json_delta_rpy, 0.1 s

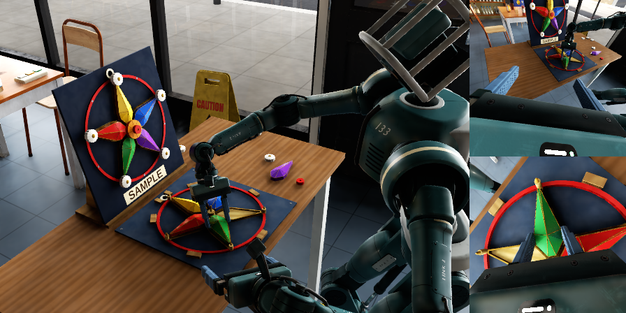R 537 -25 33, -25 41 -88, 88 47 -3, 52. L 437 421 289, 50 -79 -36, -87 -48 -13, 110. Base. Camera 361 1120 975, 9 -84 -53, -100 -10 -1

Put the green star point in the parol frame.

{"right": {"grip": 0.61}}
